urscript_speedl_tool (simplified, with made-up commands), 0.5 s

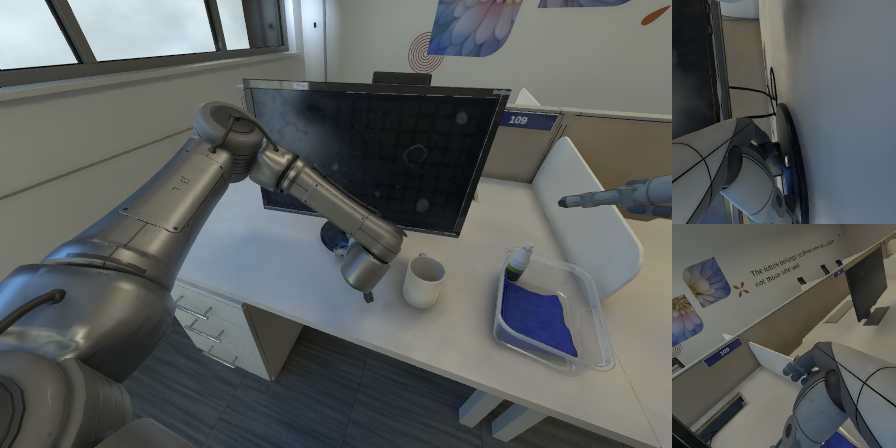R 388 187 313, -19 50 84, 98 3 20, 104, tips 9 -10 133, 25 112 135, 7 113 135, -11 113 131. L 28 487 540, -54 54 64, -72 9 -69, 20, tips 16 -25 122, 17 -76 124, 7 -47 80, -11 -44 71. Camera 507, 0 61 79, 100 0 0

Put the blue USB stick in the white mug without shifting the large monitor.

right: speedl(in_tool([0.000, 0.000, 0.000, 0.00, 0.00, 0.00]), a=5)
right: rq_move(0)
right: set_thumb([0.000, 0.000, 0.000])
right: set_index([0.000, 0.000, 0.000])
right: set_middle([0.000, 0.000, 0.000])
right: set_ring([0.000, 0.000, 0.000])
left: speedl(in_tool([0.003, 0.001, 0.002, 0.00, 0.00, 0.00]), a=5)
left: rq_move(216)
left: set_thumb([0.002, -0.009, -0.001])
left: set_index([0.001, 0.009, 0.001])
left: set_middle([0.000, 0.000, 0.000])
left: set_ring([0.000, 0.000, 0.000])
